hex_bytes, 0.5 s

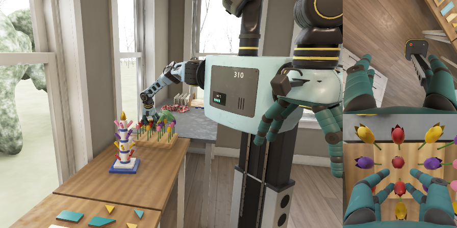R -130 471 1494, 7 94 33, 98 0 -22, 40, tips 19 -28 131, 19 28 131, -19 18 132, -19 -18 132. L 216 155 358, 0 100 0, -53 0 85, 112, tips 19 66 131, 19 -66 131, -19 -66 131, -19 66 131. Base. Camera 604, 0 26 97, 100 -1 0

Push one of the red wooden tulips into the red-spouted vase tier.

847801759800800800A2C8008008008008008008008008008008008007FB7FF7FF800800800000800800800800800800800800800800800800800800800
